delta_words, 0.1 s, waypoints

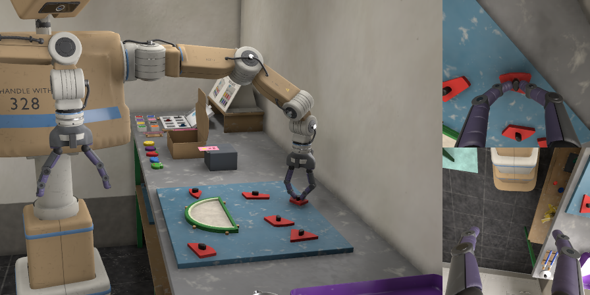R -327 444 1160, 0 100 0, 93 0 37, 126, tips 0 -74 146, 0 74 147. L 258 645 1636, 0 100 0, 88 0 -47, 8, tips 0 12 145, 0 -13 146. Base. Camera 693, 0 29 96, 100 -1 0

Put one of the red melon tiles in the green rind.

R right 0 tipaway 0 L left 20 up 22 near 2 tipaway 0 close 8t500485493i500522489 B500500500
